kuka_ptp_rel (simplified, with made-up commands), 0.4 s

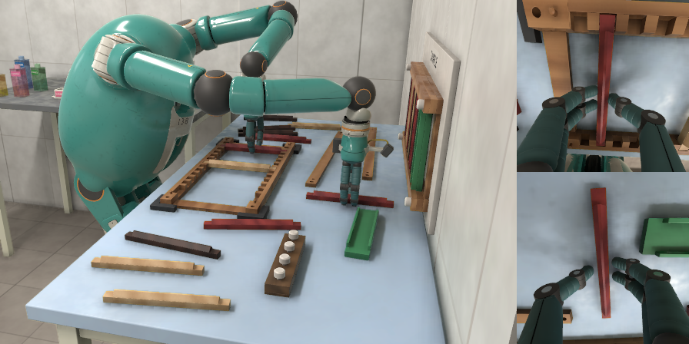R joints 90 48 -57 50 -101 91 -70, 650 -298 17, 0 0 -100, -2 -100 0, 26, tips 0 -22 145, 12 21 146, -12 21 146. L joints 122 33 -96 112 -82 69 11, 356 -28 26, 0 2 -100, -1 -100 -2, 11, tips 0 15 145, 12 -14 146, -12 -14 146. Torso joints 434. Base. Camera 680 -1344 458, -21 91 -35, 97 23 1

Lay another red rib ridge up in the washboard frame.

R: GRIP(14.5)
R: SET_thumb({thumb_x 0.0, thumb_y 6.7, thumb_z 0.0})
R: SET_index({index_x 0.0, index_y -6.4, index_z -0.1})
R: SET_middle({middle_x 0.0, middle_y -5.8, middle_z -0.2})
L: GRIP(13.4)
L: SET_thumb({thumb_x 0.0, thumb_y 12.3, thumb_z 4.4})
L: SET_index({index_x 0.0, index_y -9.6, index_z 3.0})
L: SET_middle({middle_x 0.0, middle_y -9.6, middle_z 3.0})
